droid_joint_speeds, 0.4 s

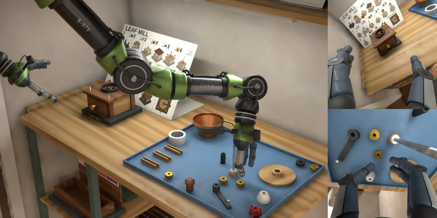R joints 36 30 52 -29 -101 -55, 487 -569 73, 11 1 -99, 94 32 10, 32, tips 0 -25 145, 12 24 146, -12 24 146. L joints -12 -53 135 37 -50 24, 307 133 211, 88 -10 -46, -37 -76 -54, 126, tips 0 75 145, 12 -74 147, -12 -74 147. Torso joints 810. Base. Camera -570 -1291 880, 64 63 -44, 69 -72 -3

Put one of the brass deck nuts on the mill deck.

[0.00, 0.03, -0.13, -0.01, 0.09, 0.03, 0.74, 0.000, 0.000, 0.000, 0.000, 0.000, 0.000, 0.000, 0.000, 0.000, 0.00, 0.00, 0.00, 0.00, 0.00, 0.00, 0.00, 0.000, 0.000, 0.000, 0.000, 0.000, 0.000, 0.000, 0.000, 0.000, 0.000, 0.000, 0.000, 0.000]
